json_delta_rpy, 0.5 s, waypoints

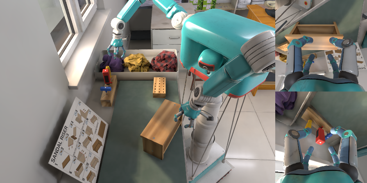R 331 -585 302, 22 2 -97, 63 76 16, 68, tips 0 -41 123, 41 0 123, 0 41 123, -41 0 123. L 361 98 292, 14 -32 -94, 38 89 -25, 60, tips 0 37 123, 36 0 123, 0 -37 123, -37 0 123. Base. Camera 870 534 1090, -38 -63 -68, -82 57 -7

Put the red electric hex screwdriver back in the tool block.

{"done": true}
